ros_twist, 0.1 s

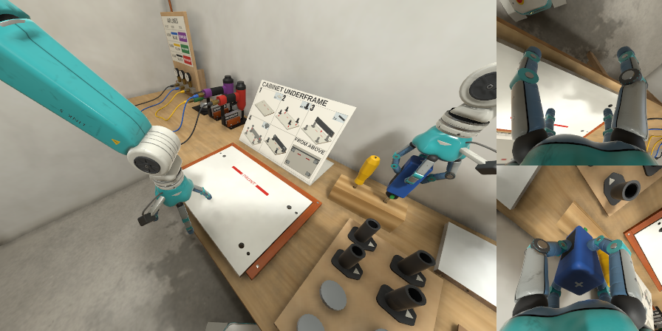R 465 -394 187, 2 0 -100, 67 74 1, 35, tips 0 -24 121, 23 0 121, 0 25 122, -25 0 122. L 418 192 89, 12 7 -99, -50 87 0, 126, tips 0 72 123, 73 0 123, 0 -73 123, -73 0 123. Base. Head 2 42. Camera 160 3 481, 74 3 -67, 3 -100 0

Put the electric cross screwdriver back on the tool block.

right_twist: {linear: {x: 0.006, y: 0.000, z: -0.003}, angular: {x: 0.00, y: 0.00, z: 0.00}}
right_gripper: {position: 0.034}
right_thumb: {thumb_x: 0.000, thumb_y: -0.012, thumb_z: 0.012}
right_index: {index_x: 0.021, index_y: 0.000, index_z: 0.003}
right_middle: {middle_x: 0.000, middle_y: 0.021, middle_z: 0.003}
right_ring: {ring_x: -0.022, ring_y: 0.000, ring_z: 0.002}
left_twist: {linear: {x: 0.000, y: 0.000, z: 0.000}, angular: {x: 0.00, y: 0.00, z: 0.00}}
left_gripper: {position: 0.126}
left_thumb: {thumb_x: 0.000, thumb_y: 0.000, thumb_z: 0.000}
left_index: {index_x: 0.000, index_y: 0.000, index_z: 0.000}
left_middle: {middle_x: 0.000, middle_y: 0.000, middle_z: 0.000}
left_ring: {ring_x: 0.000, ring_y: 0.000, ring_z: 0.000}
cmd_vel: {linear: {x: 0.000, y: 0.000}, angular: {z: 0.00}}
head: {pan: 0.00, tilt: 0.00}
